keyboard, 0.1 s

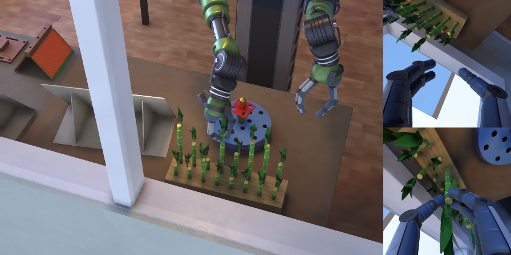R 66 1345 1112, 12 98 -12, 69 0 72, 5, tips 0 -12 146, 12 10 147, -12 11 147. L 321 1222 1101, -32 83 -46, 94 35 -3, 40, tips 0 29 145, 12 -28 147, -12 -28 147. Base. Camera 1602, -1 76 65, 100 2 0

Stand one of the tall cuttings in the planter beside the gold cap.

R> r3 x3
